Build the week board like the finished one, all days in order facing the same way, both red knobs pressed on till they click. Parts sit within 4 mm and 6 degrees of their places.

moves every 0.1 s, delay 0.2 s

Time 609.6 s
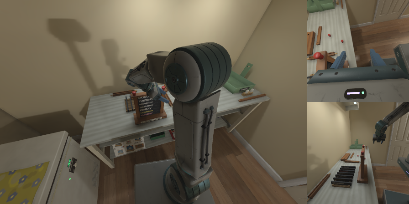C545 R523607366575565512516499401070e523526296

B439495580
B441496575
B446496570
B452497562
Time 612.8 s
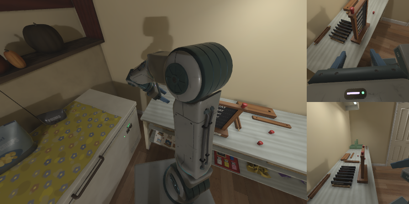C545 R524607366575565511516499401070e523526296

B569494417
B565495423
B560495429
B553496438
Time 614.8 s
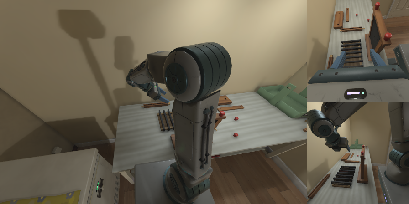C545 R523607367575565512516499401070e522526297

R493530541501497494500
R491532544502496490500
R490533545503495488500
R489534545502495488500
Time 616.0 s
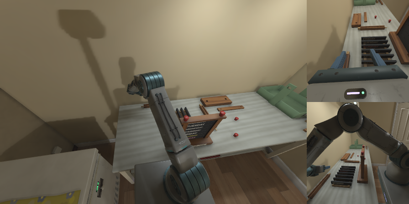C545 R512646414586548520524498403070e499567342

R496543526499504512500
R497537519499503510500
R497525511499502507500
R499513505
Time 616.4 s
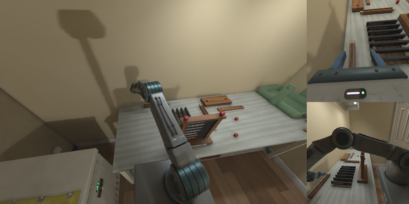C545 R510665427578560514518499402070e500585353

R499505501
hold
hold
hold
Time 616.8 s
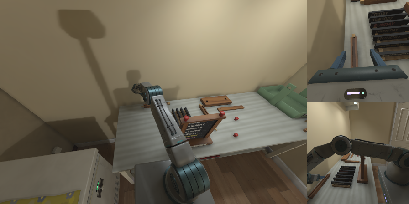C545 R509672430575565512516499401070e501592355

R501507502
R501516504
R502530506
R501537508
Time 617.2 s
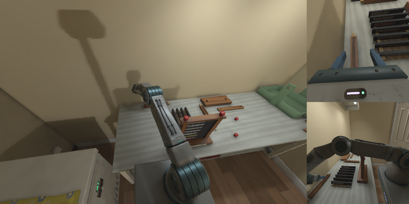C545 R509674431575565512517499401070e501592356

R501540507
R501537505
R501530502
R500523500
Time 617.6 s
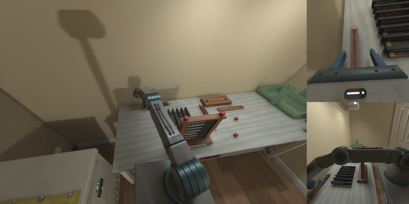C545 R510688433575565512516499401070e500606358

R500514500
R500508500
R500503500
hold
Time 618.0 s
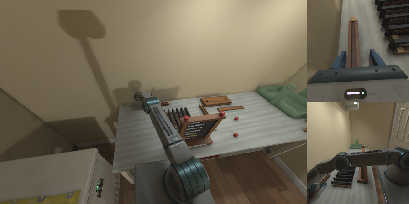C545 R510697433575565512517499401070e499615358

hold
hold
R501499500500500501460
R501499500500500501460
R500500500500500500460
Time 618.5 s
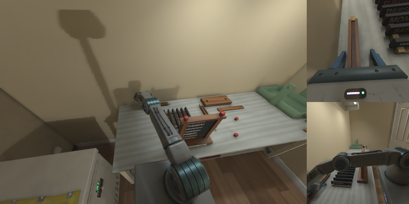C545 R509698433575565512517499401070e499616358

R500501500500500500468
hold
hold
hold
hold
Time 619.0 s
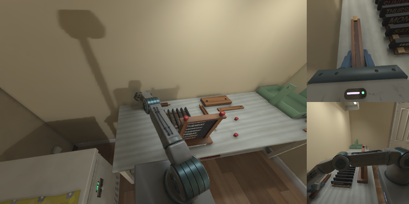C545 R510697434574566512517499401032e500615358

R500496500
R500490500
R500479500e505480500
R500469498
R499461494
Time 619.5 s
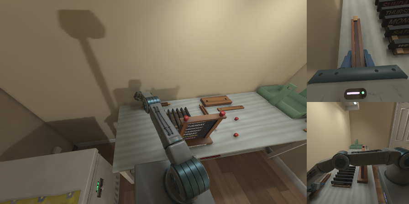C545 R510695433574566512517499401032e500613358

R499455489501500500500
R499451483502501500500
R499448479503501500500
R499447477
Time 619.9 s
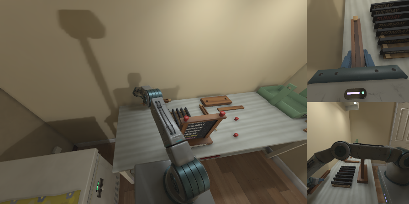C545 R510679430574566513517500401032e501598357

R499447476502501500500
R500447476
R501447478501501500500e510457478
R501446481e511461478
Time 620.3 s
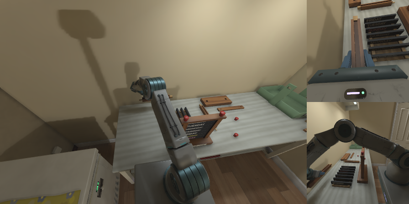C545 R509658421574566515516504401032e503575349

R503445483e511465477
R502444486e509468477
R503444489499500499500e509473479
R504443494498500499500
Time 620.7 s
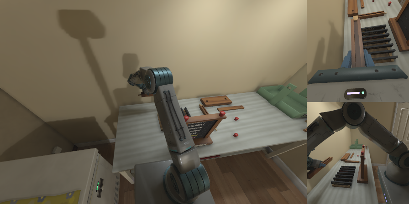C545 R510636413574566515516505401032e507558340

R506444499498500499500
R506446504498499500500
R505451506497499500500
R504463507
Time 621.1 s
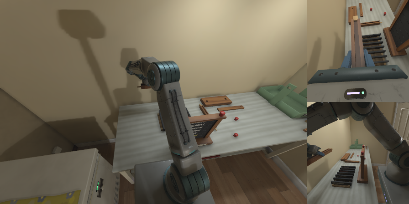C545 R512613411574565514516502401032e511549332

R503475506499500499500
R502488503
hold
R500499500
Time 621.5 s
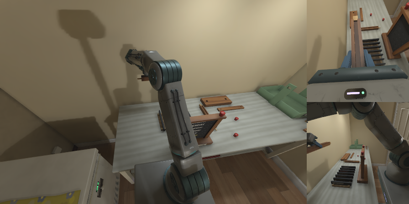C545 R513599414574566512517500401032e512547331

hold
B499500500
B492500500
B479500500
B464500499
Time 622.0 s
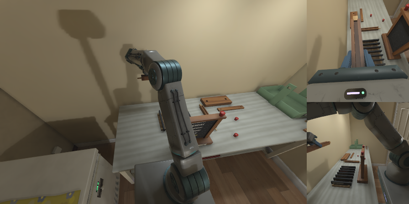C545 R513599414574566512517500401032e512547331

B451500499
B442500498
B437500498
B436500498
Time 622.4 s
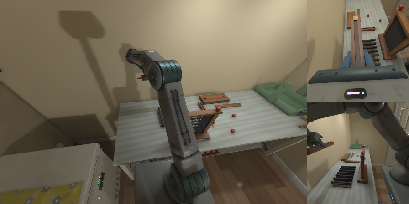C545 R513599414574566512517500401032e512547331

B440500499
B448500499
B459500499
B473500499
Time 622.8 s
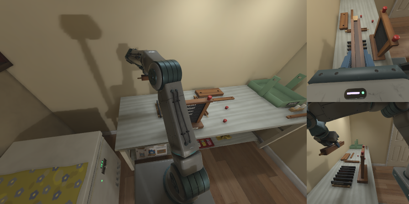C545 R513599414574566513517500401032e512547331

B487500499
B492500494
B485501485
B472501473
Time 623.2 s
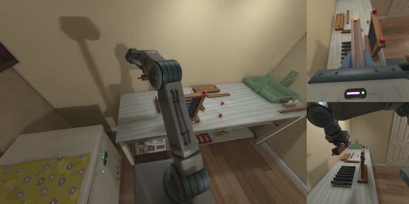C545 R513599414574566513517500401032e512547332

R502497496500500500500 B459502461
R502498498 B448503452
B440503443
R502499499 B435504439
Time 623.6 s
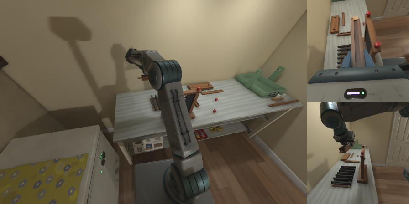C545 R513599414575566512517499401032e512548331

B432504436
B430505433
R500500500 B432504436
B436504440
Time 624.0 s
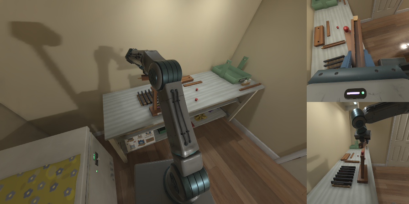C545 R514599414575566512517499401032e512548331

B442503447
B450503454
R499500500 B461502464
B473501475
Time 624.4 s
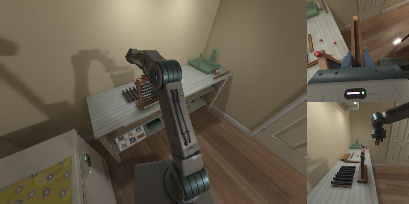C545 R514599414574566512517499401032e512548331

B485501488
R497500501 B497501495
B508501492
B518500483
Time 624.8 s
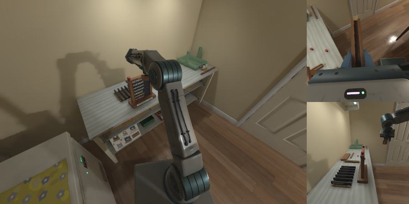C545 R514599414574566512517499401032e512547331

B526500470
R503500502 B534499460
B542499453
B549498446
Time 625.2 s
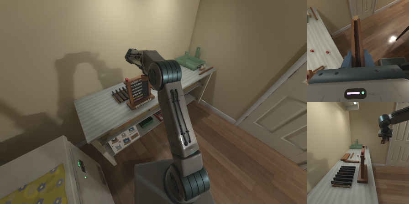C545 R513599414575565512517499401032e512548331

B556497440
B562496433
R502500501 B567495429
B570495426
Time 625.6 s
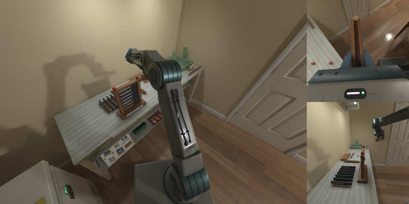C545 R514599414575565512517499401032e513548331

B572494424
B574494424
B575494424
R501500500 B575494426
